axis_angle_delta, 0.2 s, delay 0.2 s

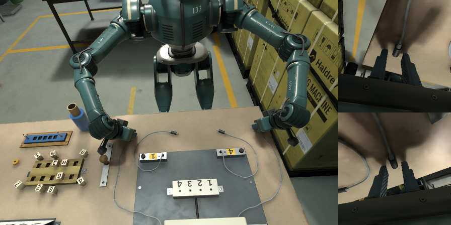R 483 -250 821, -46 20 -86, -41 -91 1, 27. L 482 278 820, -49 -15 -86, 27 -96 2, 27. Base. Camera 956 -38 1493, -65 -5 -76, 2 100 -9

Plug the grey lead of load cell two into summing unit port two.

right position: 0.0 0.0 -0.4; rotation: 0.31 -0.10 0.95 0.1
left position: 0.0 -0.1 -0.3; rotation: -0.01 -0.26 -0.96 0.1
base: 0.0 0.0 0.0
